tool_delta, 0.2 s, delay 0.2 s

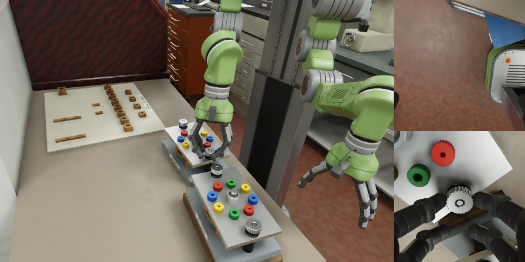R 61 423 570, -3 98 -19, 98 0 -19, 24, tips 18 -19 147, 18 21 147, -18 16 145, -18 -18 146. L 351 447 448, 0 100 0, -64 0 77, 126, tips 18 74 147, 18 -74 147, -18 -74 147, -18 74 147. Base. Camera 520, 4 53 84, 100 -7 0

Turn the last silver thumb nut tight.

R508486499521500610485t501506498i499489497m500495498r500506498 L500500500 B500500500
